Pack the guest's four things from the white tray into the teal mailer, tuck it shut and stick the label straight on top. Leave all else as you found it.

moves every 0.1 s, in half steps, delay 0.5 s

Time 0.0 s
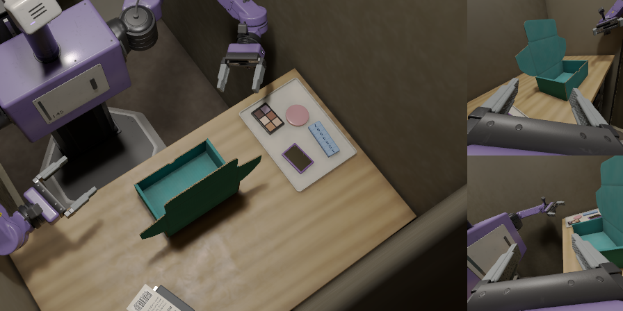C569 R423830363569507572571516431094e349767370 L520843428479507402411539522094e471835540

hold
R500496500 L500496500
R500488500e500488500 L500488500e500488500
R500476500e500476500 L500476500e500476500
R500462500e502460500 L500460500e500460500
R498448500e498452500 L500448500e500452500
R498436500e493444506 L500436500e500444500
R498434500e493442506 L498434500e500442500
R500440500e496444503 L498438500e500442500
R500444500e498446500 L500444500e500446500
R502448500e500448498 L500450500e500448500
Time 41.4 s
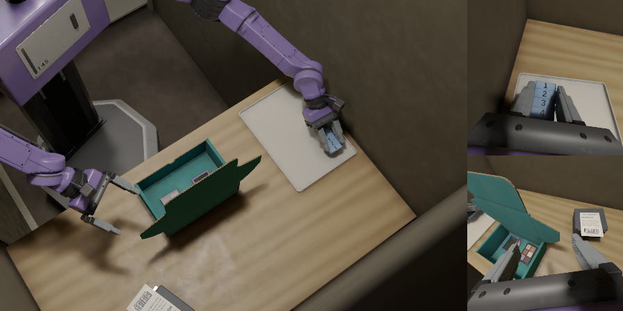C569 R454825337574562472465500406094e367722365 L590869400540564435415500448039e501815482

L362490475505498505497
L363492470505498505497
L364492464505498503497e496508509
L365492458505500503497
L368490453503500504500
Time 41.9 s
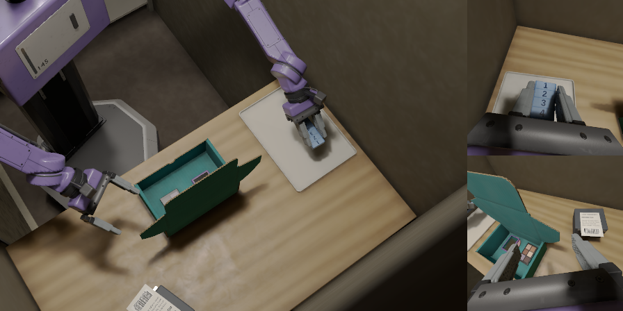C569 R454825337574561472465500406094e367722365 L572856397540567437416501446039e504809501

L371490446503498504497
L374492442505498503500
L377494437e499514435
L378492433504498501500e497514425
L378494433503498504500e494514418
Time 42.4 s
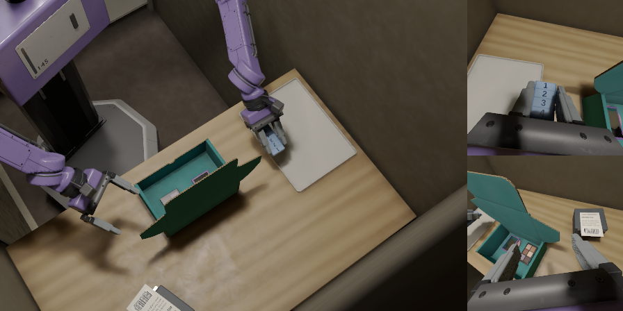C569 R454825337574561472465500406094e367722365 L544854391540569440416500445039e504809506

L380492430503498504497e490510410
L380492432503498504497e485506405
L380492430e480502400
L380494430504500501497e473500397
L384498432504500501500
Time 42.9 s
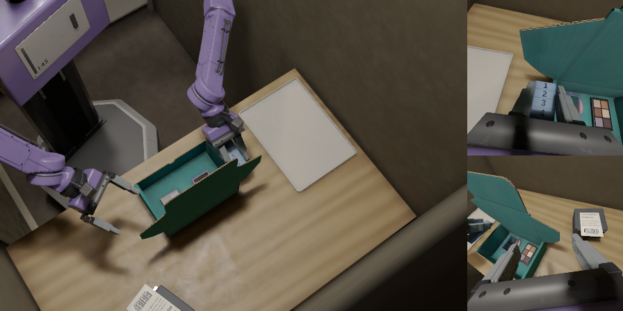C569 R454825337574562472465500406094e368722366 L518853378539572442417500444039e504812495

L399518435
L425544440502498502500
L460570451
L489586464
L507590474
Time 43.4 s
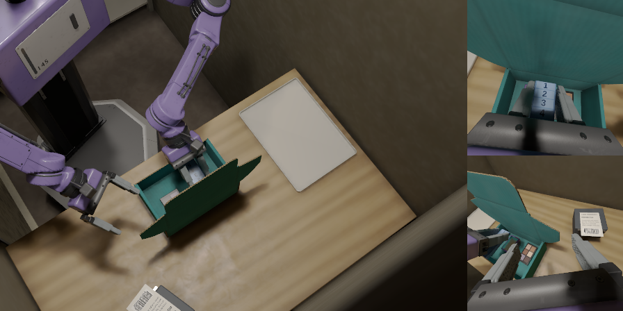C569 R454825337574562472465500406094e367722366 L494851364539574444418500443039e501813476

L515590483
L512576487
L509562492498500500514e478534502
L504540497
hold
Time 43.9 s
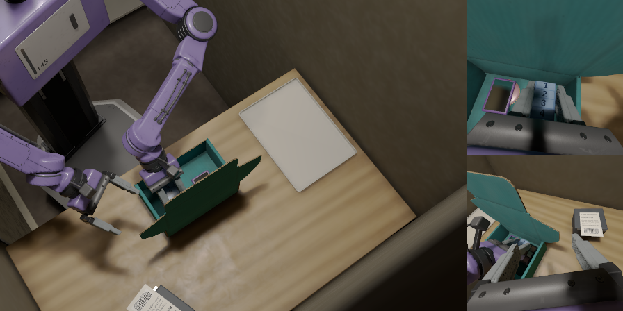C569 R454825337574561472465500406094e367722366 L482860353539575446418501442039e492816460

hold
L502502502
hold
hold
R518500490500500498493 L497472505
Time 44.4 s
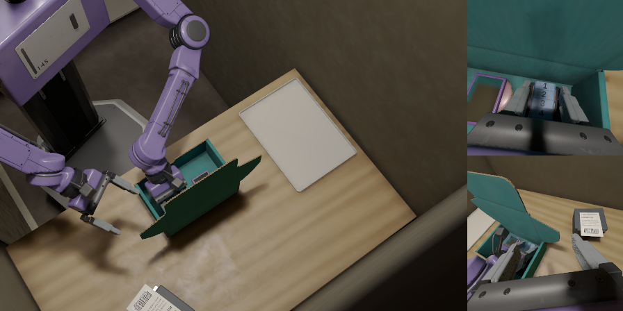C569 R454825337574561472465500406094e367722366 L483876350538575446418500442053e487823459

R537500480497500496482e513518473 L492440510
R559498468496500493500e519530453 L487402519
R568498464496498491495e517538443 L487386525500502500500
R564498463e514538446 L497376533500506500500
R551498471496498493500e509536455 L513378542500510500500
R531498483e504524471 L539388551500516500500
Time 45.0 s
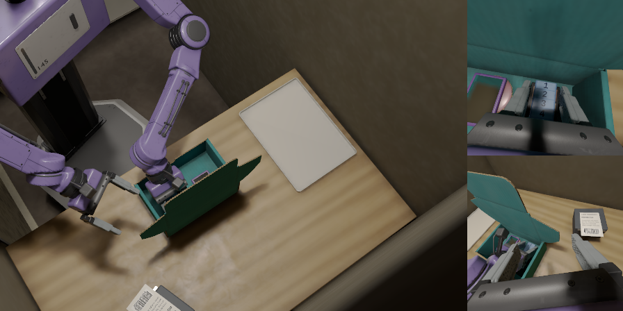C569 R454825337574561472465500406089e368722365 L484876350538575445418500442053e487824460

R515498493 L562400557498522498500
L579410559498528498500
L588414560496530499500
L591420557496532499500
L593422555496534499500e522476598
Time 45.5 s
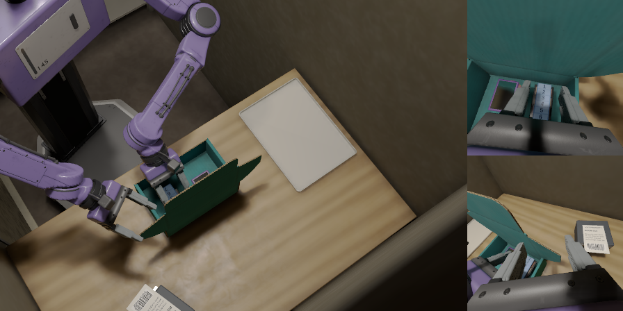C569 R467825330577557472465500406071e371729356 L482854356537574444417500445053e495814464

L597430548496538499500
L598438539494542499503
L597458525494544499500
L589474508492546500500
L580496494494546499500
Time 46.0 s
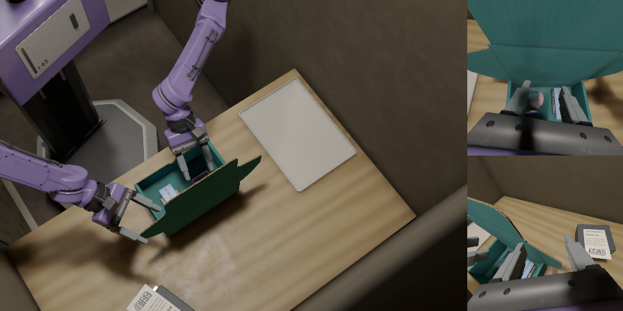C569 R469824329578556471466500406071e371730354 L497835368527573437408499461053e505806482

L572508483494546499500
L559514480494540499500
L545512483494532499500
L527508491496520499500
L513504495
